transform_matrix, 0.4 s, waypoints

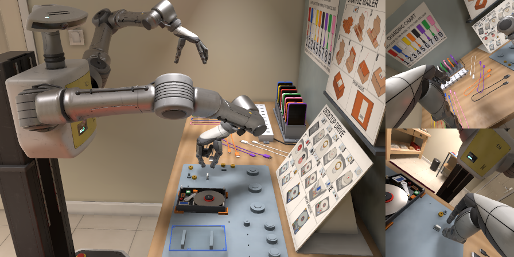R 545 -1 60, -5 0 -100, -100 2 5, 5, tips 16 35 135, 17 66 135, 7 47 81, -11 43 72. L 451 419 336, 0 0 -100, -100 0 0, 104, tips 9 10 133, 25 -112 135, 6 -113 135, -11 -113 131. Base. Camera 605 -1133 662, -9 92 -38, 100 9 -2
right matrix: -0.023 -0.998 -0.052 0.545 -1.000 0.023 0.000 -0.001 0.001 0.052 -0.999 0.060; gripper: 0.005; thumb: 0.016 0.035 0.135; index: 0.017 0.066 0.135; middle: 0.007 0.047 0.081; ring: -0.011 0.043 0.072
left matrix: 0.000 -1.000 0.004 0.451 -1.000 0.000 -0.001 0.419 0.002 -0.004 -1.000 0.336; gripper: 0.104; thumb: 0.009 0.010 0.133; index: 0.025 -0.112 0.135; middle: 0.006 -0.113 0.135; ring: -0.011 -0.113 0.131
base: 0.000 0.000 0.000

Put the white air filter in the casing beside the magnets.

right matrix: 0.003 -0.999 -0.048 0.545 -1.000 -0.003 -0.001 -0.014 0.001 0.048 -0.999 0.035; gripper: 0.006; index: 0.017 0.067 0.136
left matrix: 0.001 -1.000 0.004 0.451 -1.000 -0.001 -0.001 0.419 0.001 -0.004 -1.000 0.335
